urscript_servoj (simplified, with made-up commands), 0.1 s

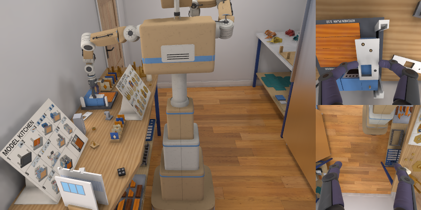R joints 115 10 -101 90 -84 25 79, 391 -120 398, 0 0 -100, 0 100 0, 126, tips 0 -74 146, 0 74 147. L joints -18 86 -31 77 -40 9 81, 157 640 93, 1 -4 -100, -100 -1 -1, 44, tips 0 31 131, 0 -30 131. Torso joints 752. Base. Camera -1545 -26 959, 87 10 -49, 8 -99 -7
right: servoj([2.0138, 0.1705, -1.7644, 1.5624, -1.4623, 0.4368, 1.3731])
right: rq_move(0)
right: set_thumb([0.000, -0.074, 0.146])
right: set_index([0.000, 0.074, 0.147])
left: servoj([-0.3151, 1.5057, -0.5495, 1.3352, -0.7019, 0.1523, 1.4124])
left: rq_move(166)
left: set_thumb([0.000, 0.031, 0.131])
left: set_index([0.000, -0.030, 0.131])
set_torso([0.752])
set_base([0.000, 0.000, 0.0000])

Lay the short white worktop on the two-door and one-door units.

right: servoj([2.0139, 0.1717, -1.7640, 1.5639, -1.4623, 0.4366, 1.3735])
left: servoj([-0.3153, 1.5051, -0.5501, 1.3357, -0.7011, 0.1513, 1.4129])
left: rq_move(148)
left: set_thumb([0.000, 0.035, 0.132])
left: set_index([0.000, -0.034, 0.133])
